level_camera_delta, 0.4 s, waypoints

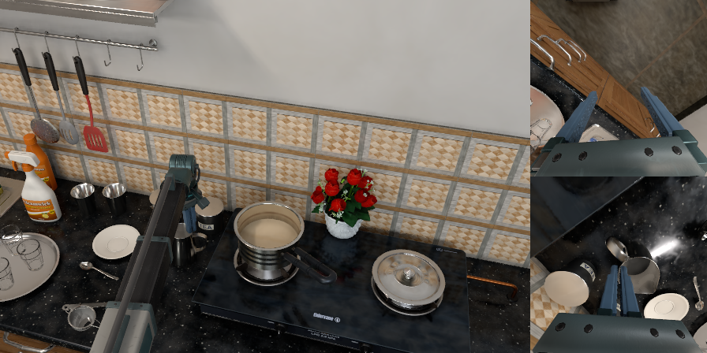R -220 1090 1097, 1 100 0, -78 0 -63, 4. L -973 1090 760, 0 100 0, -83 0 -56, 80. Camera 2014, 0 63 78, 100 0 0

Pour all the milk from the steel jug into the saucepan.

R489500507501533501496 L500500500
